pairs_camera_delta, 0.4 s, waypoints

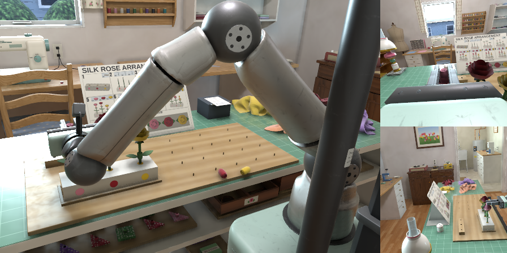R -300 -6 783, -45 -36 81, 89 -15 43, 20. Camera 526, 3 -92 -39

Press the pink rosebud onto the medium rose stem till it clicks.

position x=+0 y=+10 z=+5 grip=-4
